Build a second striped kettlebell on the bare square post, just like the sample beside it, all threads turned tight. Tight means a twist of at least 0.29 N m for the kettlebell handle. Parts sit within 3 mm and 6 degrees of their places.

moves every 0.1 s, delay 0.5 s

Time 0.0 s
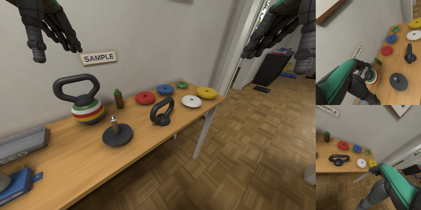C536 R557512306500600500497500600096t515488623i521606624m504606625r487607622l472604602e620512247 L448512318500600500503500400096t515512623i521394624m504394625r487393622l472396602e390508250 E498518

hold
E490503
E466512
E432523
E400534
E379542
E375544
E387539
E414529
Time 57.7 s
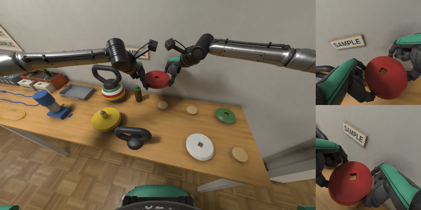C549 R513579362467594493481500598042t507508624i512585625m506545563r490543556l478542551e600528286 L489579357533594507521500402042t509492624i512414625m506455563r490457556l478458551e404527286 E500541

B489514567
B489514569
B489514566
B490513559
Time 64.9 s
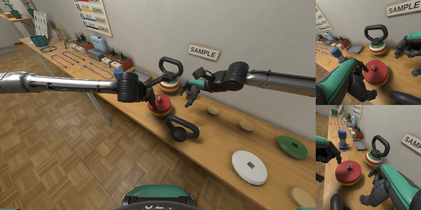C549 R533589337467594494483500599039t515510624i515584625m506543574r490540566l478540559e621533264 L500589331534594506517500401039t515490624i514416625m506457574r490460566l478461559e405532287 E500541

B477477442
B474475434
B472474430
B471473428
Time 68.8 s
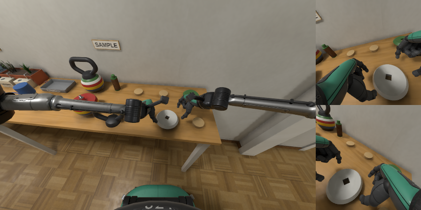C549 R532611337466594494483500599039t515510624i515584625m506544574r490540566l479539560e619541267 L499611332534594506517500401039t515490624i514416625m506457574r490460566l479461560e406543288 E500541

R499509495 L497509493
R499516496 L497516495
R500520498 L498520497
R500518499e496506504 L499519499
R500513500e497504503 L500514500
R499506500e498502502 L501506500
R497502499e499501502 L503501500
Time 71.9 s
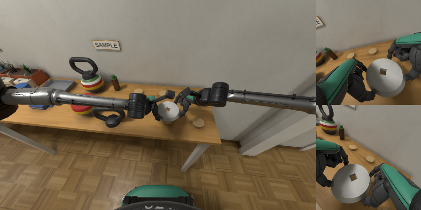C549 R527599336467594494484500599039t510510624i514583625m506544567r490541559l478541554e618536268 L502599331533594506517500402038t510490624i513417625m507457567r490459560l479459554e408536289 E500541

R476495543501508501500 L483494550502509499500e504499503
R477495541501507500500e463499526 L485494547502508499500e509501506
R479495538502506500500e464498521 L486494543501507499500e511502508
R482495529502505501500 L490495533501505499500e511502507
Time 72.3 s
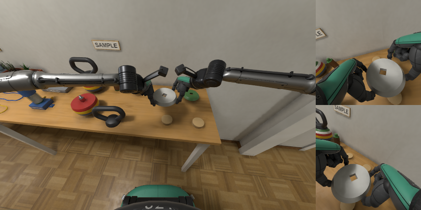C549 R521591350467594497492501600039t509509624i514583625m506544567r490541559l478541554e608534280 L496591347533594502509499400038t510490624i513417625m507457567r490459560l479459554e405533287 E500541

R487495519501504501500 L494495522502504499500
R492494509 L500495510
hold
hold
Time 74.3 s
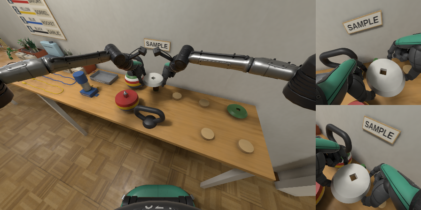C549 R509591376467594502507501600039t509510624i514583625m506544567r490541559l478541554e588534293 L484591377534594497493500400038t510489624i513417625m507457567r490459560l479459554e410534290 E500541

hold
hold
hold
hold
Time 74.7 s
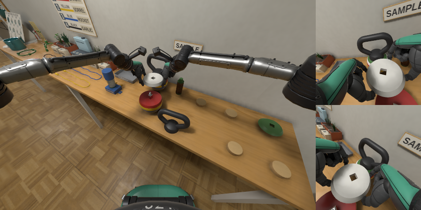C549 R509591376467594502507501600039t510509624i514583625m506544567r490541559l478541554e589534293 L485591377534594497493499400038t510489624i513417625m507457567r490459560l479459554e411534290 E500541

hold
hold
hold
hold
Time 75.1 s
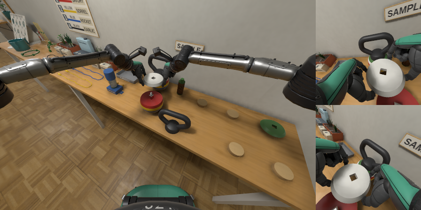C549 R509591376466594502507501600039t509509624i514583625m506544567r490541559l478541554e587534293 L484591377533594497493500400038t510489624i513417625m507457567r490459560l479459554e409534291 E500541

R496495499
hold
hold
hold
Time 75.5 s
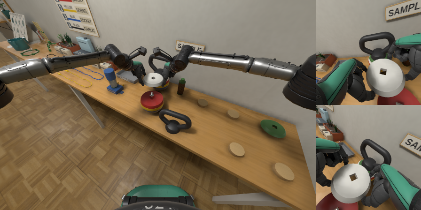C549 R509591376466594502507501600039t509509624i514583625m506544567r490541559l478541554e587534293 L484591377533594497493500400038t510489624i513417625m507457567r490459560l479459554e410534291 E500541

hold
R495496489 L503496488
R494497477 L501498476500501499500
R492497464500499500500 L500499463499501499500
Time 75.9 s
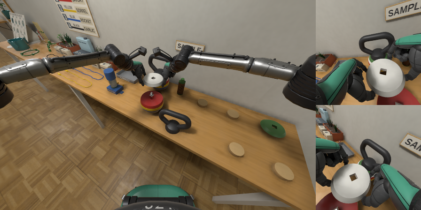C549 R509591376466594502507501600039t509509624i514583625m506544567r490541559l478541554e587534293 L484591377533594497493500400038t510489624i513417625m507457567r490459560l479459554e410534290 E500541

R491498456499499500500 L499501455499500498500
R492503462e511498494 L500505461
R494509473e505500497 L502509473499501499500
R496512487 L503513486
R496514496499499500500 L504515494
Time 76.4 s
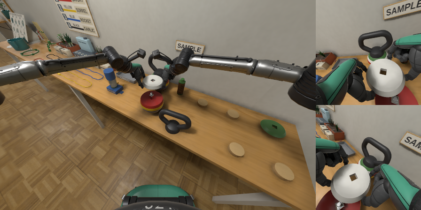C549 R508592367467594502507501600039t509509624i514583625m506544567r490541559l478541554e592534291 L483592368534594497493499400038t510489624i513417625m507457567r490459560l479459554e404534287 E500541

R496512499 L504512498e502502502
R496508499 L504508498
R496502498 L504503498
hold
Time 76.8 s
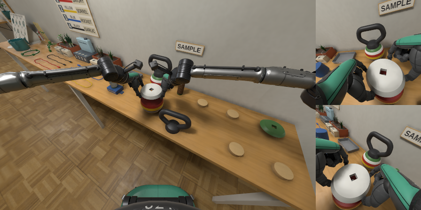C549 R507597356467594501507501600039t510510624i514583625m506544567r490541559l478541554e595535289 L482597357535594496494498400038t510489624i513417625m507457567r490459560l479459554e398536282 E500541

L504496498
hold
R497497499
R497499499 L503499498
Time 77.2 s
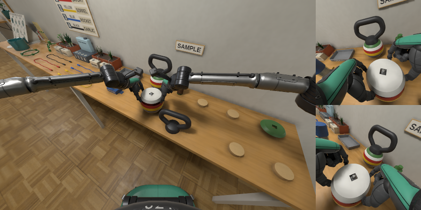C549 R507602356467595500507502600039t509510624i514583625m506544567r490541559l478541554e594538290 L482602357535594496494498400038t510489624i513417625m507457567r490459560l479459554e398537282 E500541

R498501499 L502502498
R499502499 L501503498
R501503499 L500503499
R502504499 L499504499
R502505499 L498504499m500499500r499499499
R501503499t504503500i501498500m500500501r500500501l501499501 L498505499t503499501i502503501m500500501r499500501l500500501
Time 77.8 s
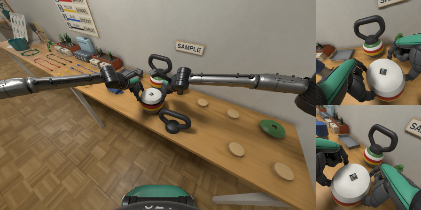C549 R507602356467595500507502600039t510510624i514583625m506544567r490541559l478541554e595538290 L482603357535594496494498400038t510489624i513417625m507457567r490459560l479459554e398538282 E500541

R503503499t503496501i501504501m500500505r500500502l500500502 L496505499t502505501i501496501m500500505r500500502l501501504
R507498499t502492500i500508500m500500506r501498504l501498503 L493499499t502509500i501492500m500500507r500503504l500501504
R510490499t501492500i500508500m500500506l501498503 L491490500t501509500i500492500r500502504l500500503
R509474500r500499503l501499503e507485496 L494474501i500495500l500500502
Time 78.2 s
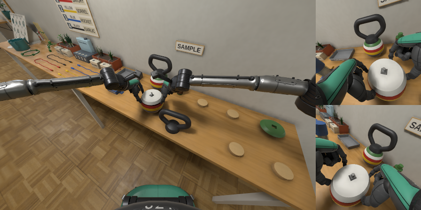C549 R508604356467594501507502600038t512511624i515583625m506544567r490541559l478541554e595539289 L481604357535594496493499400036t512488624i514418625m507456567r490459560l479459554e398539282 E500541

R506464501t500505500i500497500r499501503l500500503e508481495 L501464500500499500500t500496500i500503500r500499503l500501502
R512470508500494500500i500490500e510486493 L513470500500494500500t500489500i500511500
R520483516500487501500t500506500i500489500e512493491 L524483500500488501500
R527493521500484501500t500505500i500496500 L533492501501484501500t500497500i500503500r500499499l501500500
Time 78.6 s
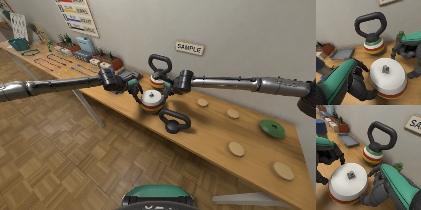C549 R510603355467594500506502600045t515506624i515588626m506543572r490540563l479539556e598538288 L479604357535594496493498400045t515494625i515412625m507456573r490460563l479460557e396538280 E500541

R528497522501483501500t500505500i500497500 L537496502501483501500i500501500r500499500
R527499520501484501500t500500501i500499500 L536499502500484501500i500501500r500500501e534498524
R524498518502485501500t500504500i500494499m500500498r500500499l500501499 L532499502501485501500t501496500i501506500m500500499r500500499l500500499e536497522
R518499513501489500500t500501500i500499500m500500499r501500500l500501500 L525499501501489501500t500499500i500501500m500500501r500501500l500500501e527498515
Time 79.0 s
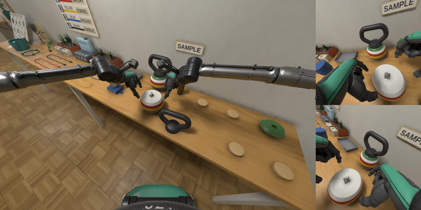C549 R515592358467594498500502600040t515508624i515584626m506543574r490540566l479539560e602533285 L481592358535594498500498400038t515490625i515417626m506456574r490460566l478461559e399534283 E500541

R512499508501493500500t500502500i500498500 L517499501501493500500t500498500i500502500l500500501
R505500503500496500500i500502500m500500501r500500501l501500500 L508499501500496500500i500498500r500500501
hold
hold
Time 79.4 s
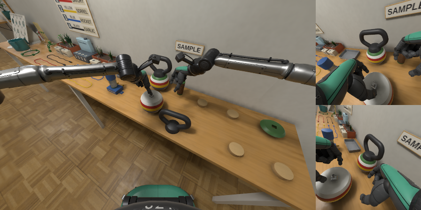C549 R526590366467594491476501597035t515511625i515580626m506543574r490540566l479539560e604535283 L496590358534594507524499403036t515489625i515420626m506456574r490460566l479461559e412533292 E500541

hold
R500499500
hold
hold
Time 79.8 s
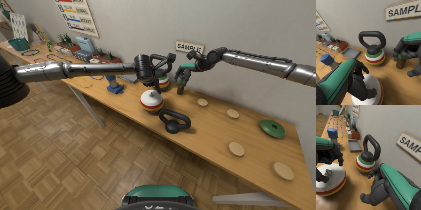C549 R531590369468594488467500594032t515514625i515578625m506543574r490540566l479540560e604536283 L502590359532594511533500406033t515486625i515421626m506456575r490460566l479461560e418533295 E500541

L499500500
R499499500
hold
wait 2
B500499497
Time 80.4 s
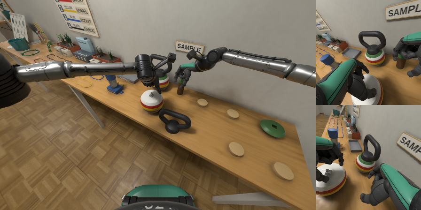C549 R531590369468594488467500594032t515514625i515579625m506543574r490540566l479540559e604536283 L502590359532594511533500406033t515486625i515421626m506456575r490460566l479461560e418533295 E500541

B501497489
B503493478
B504489465
B504486454
R503500500 B505483445
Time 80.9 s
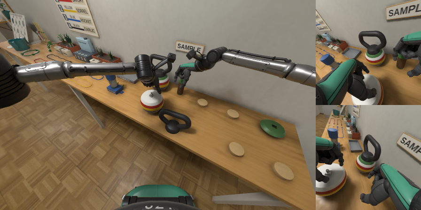C549 R530590369468594488467500594032t515514625i515579625m506543574r490540566l479540559e604536283 L502590359532594511533500406033t515486625i515421626m506456575r490460566l479461560e418533295 E500541

B506480437
B507478430
B507477426
B507476423
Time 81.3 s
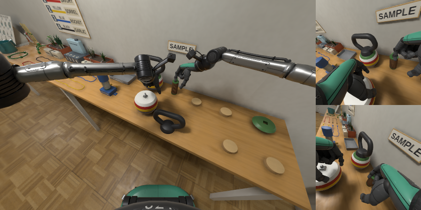C549 R530590369468594488467501594032t515514625i515579625m506543574r490540566l479540559e607536281 L502590359533594511533500406033t515486625i515421626m506456575r490460566l479461560e421533297 E500541

B507476423
B507476424
B506477428
B506479434
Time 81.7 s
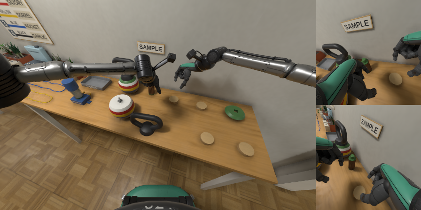C549 R531590369468594488467500594032t515514625i515579625m506543574r490540566l479540559e607536281 L502590359532594511533500406033t515486625i515421626m506456575r490460566l479461560e421533298 E500541

B506482441
B505485450
B504488461
B503491473
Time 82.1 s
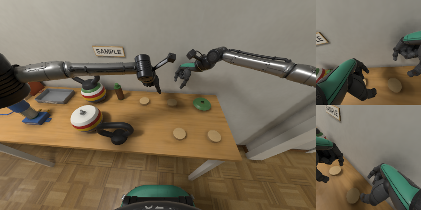C549 R530590369468594488467500594032t515514625i515579625m506543574r490540566l479540559e607536281 L502590359532594511533500406033t515486625i515421626m506456575r490460566l479461560e421533297 E500541

B502495484
hold
hold
hold
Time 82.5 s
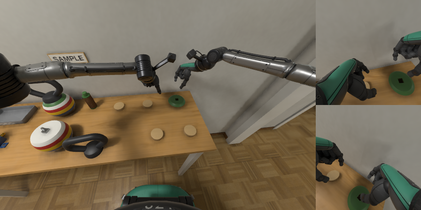C549 R530590369467594488467500594032t515514625i515579625m506543574r490540566l479540559e605536282 L502590359532594511533500406033t515486625i515421626m506456575r490460566l479461560e419533296 E500541

hold
hold
R502507501 L502506501
R503515502 L502514503
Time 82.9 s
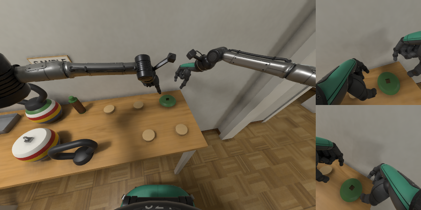C549 R530590369467594488467500594032t515514625i515579625m506543574r490540566l479540559e604536283 L502590359532594511533500406033t515486625i515421626m506456575r490460566l479461560e417533295 E500541

R504525503 L504524504
R506532504 L506531505
R507535505500501500500 L507534506501501500500e512515504
R507533505 L507532506e511513503
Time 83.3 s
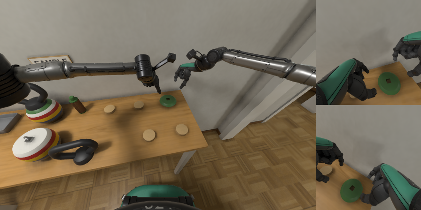C549 R530590369468594488467500594032t515514625i515579625m506543574r490540566l479540559e604537283 L502591359532594511533500406033t515486625i515421626m506456575r490460566l479461560e418534295 E500541

R505525504501501500500 L504525504
R503517502 L502517502
R501508501 L501507501
hold
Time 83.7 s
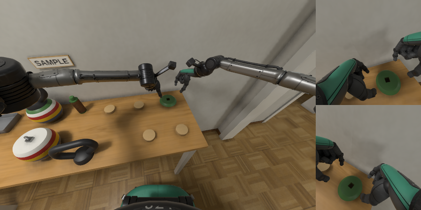C549 R533602371468594488467501594032t515514625i515579625m506543574r490540566l479540559e603543284 L504602361532594511533499406033t515486625i515421626m506456575r490460566l479461560e422540296 E500541

hold
hold
L500500500
L499501500
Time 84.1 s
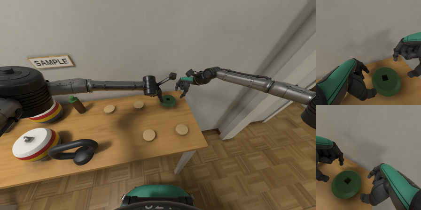C549 R535612373467594489468500595032t515514625i515579625m506543574r490540566l479540559e601547284 L506612363532594511532500405033t515486625i515421626m506456575r490460566l479461560e425544297 E500541

R498503498 L496504497
R495507497 L494509495
R495514498 L494515496
R497518499e494505504 L496520497
R499517500 L498518499
R500513500 L500513500
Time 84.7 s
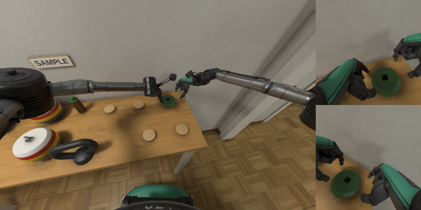C549 R534612373467594489468500595032t515514625i515579625m506543574r490540566l479540559e601547284 L506612363532594511532500405033t515486625i515421626m506456575r490460566l479461560e424544297 E500541

R499507499 L502506500500501500500
R497501498 L503501500
R494499497 L506499502
R492499497 L508499503e510497504
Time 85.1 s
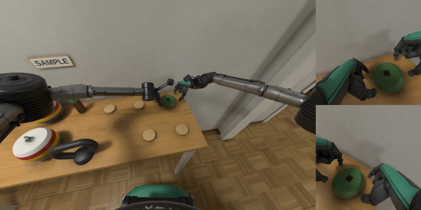C549 R533619372467594489468500595032t515514625i515579625m506543574r490540566l479540559e599549285 L504619361532594511532500405033t515486625i515421626m506456575r490460566l479461560e424548296 E500541

R491500497 L509500502
R492500497t500503500i500498501 L508499503t500497500i500503500
R494499498t501504499i500496500m500500499r500500499 L505499502t500496500i500504500m500500499r500500499l500500499
Rm500500497r500500497l500500498 L503498501m500500497r500500497l500500497
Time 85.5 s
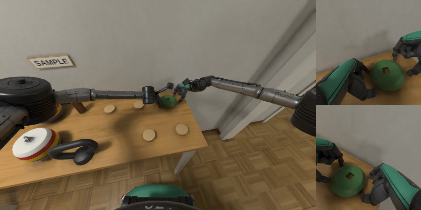C549 R532621372467594489468500595032t515514625i515579625m506543574r490540566l479540559e598550286 L504622362532594511531500405033t515486625i515421626m506456575r490460566l479461560e425549296 E500541

R497499499 Lt504496500
Rt504504500m500500497r500500497l500500497 Lm500500497r500500497l500500498
Ri501498500r500501498 Lm500500497r500499498l500499498
hold
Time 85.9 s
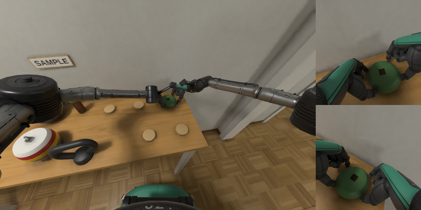C549 R529621370468594489468500595032t513514625i515579626m506543574r490540566l479540559e598549286 L508622363532594511532500405033t513486625i515421626m506456575r490460566l479461560e428548297 E500541

R497498499
R497494499 L502494500
R497488499 L502488499
R497480499 L502479499
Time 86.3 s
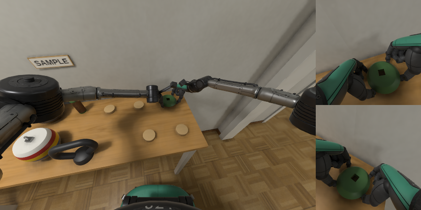C549 R529621370468594489468500595032t512514624i514578625m506544571r490540563l479540557e598549286 L508622363532594511532500405032t513486625i514421626m506456571r490460563l478461557e429548297 E500541

R497472499 L502471500
R497459500 L503459500e495480501
R497449499 L503449499e495474501
R495443499 L500443499e492473499
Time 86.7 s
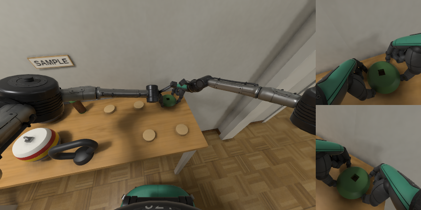C549 R528620370468594489468500595031t512515624i514579625m506544570r490541562l479540556e598548286 L508620363532594511532500405032t513486625i514421626m507456569r490459562l478460556e428548297 E500541

R491445497500501500500 L496445498500501500500e489475497
R484460492500507500500 L487460498500507500500
R476477487500513500500 L479477499500515499500
R469489484499517500500e493483505 L472489500500519499500
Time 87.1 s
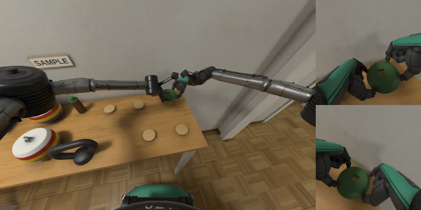C549 R529604370468594489468500595032t512514624i514579625m506544570r490541562l479540556e601542285 L508605363532594511532500405032t513485625i514421626m507456569r490459562l478460556e425540297 E500541

R465494483500518501500e488486508 L468494499500519499500
R464497482500519501500e483491511 L467496498500519499500
R464497482500519500500e477493514 L468496498500520499500
R464498483501518500500e474497515 L470498497500519499500
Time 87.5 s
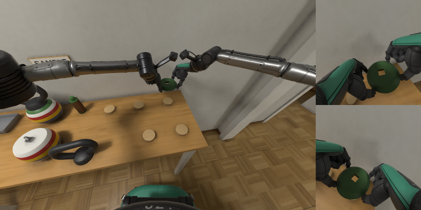C549 R523588368467594493478500598032t511514624i514579625m506544570r490541562l479540556e602534285 L502589363533594507522500402032t513485625i514421626m507456569r490459562l478460556e416533294 E500541

R466496485501517500500e471498515 L473497498501517499500
R473497488500513500500e474496512 L480497498500514500500
R481497492500509500500 L488498498500510500500
R490497496 L496497498
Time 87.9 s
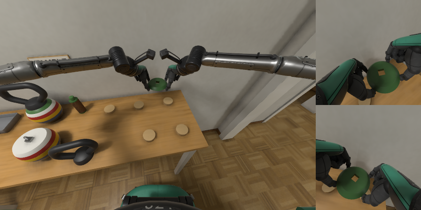C549 R510587361466594501506501600032t511514624i514579625m506544570r490541562l479540556e596529289 L487588362534594497494499400032t513485625i514421626m507456569r490459562l478460556e403533286 E500541

L501497498500502499500
hold
hold
hold
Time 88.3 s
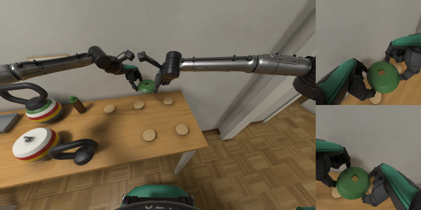C549 R499588356468594509526500597032t511514624i514579625m506544570r490541562l479540556e586528294 L478588362532594491474500403032t513485625i514421626m507456569r490459562l478460556e397534281 E500541

hold
R498497500501501501500 B498505507
L503498498 B494512519
B490521532
B486528545
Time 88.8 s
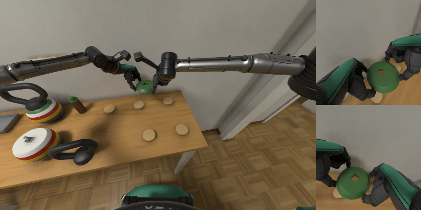C549 R498588356468594509527500596032t511514624i514579625m506544570r490541562l479540556e585528294 L477588362533594490473500404032t513485625i514421626m507456569r490459562l478460556e397534281 E500541

B482534555
B479539563
B478542568
B478542569
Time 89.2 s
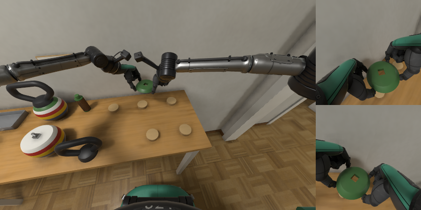C549 R498588356467594509528500596032t511514624i514579625m506544570r490541562l479540556e584528293 L476588361532594490473499404032t513485625i514420626m507456569r490459562l478460556e395534280 E500541

B478542568
B479540564
R499497499 B481535557
B485529548
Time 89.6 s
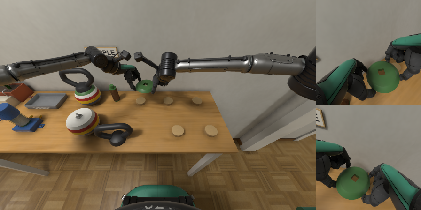C549 R498588356467594509528500596032t511514624i514579625m506544570r490541562l479540556e585528294 L477588362533594490473499404032t513485625i514420626m507456569r490459562l478460556e397534280 E500541

B489522536
B493514522
hold
hold
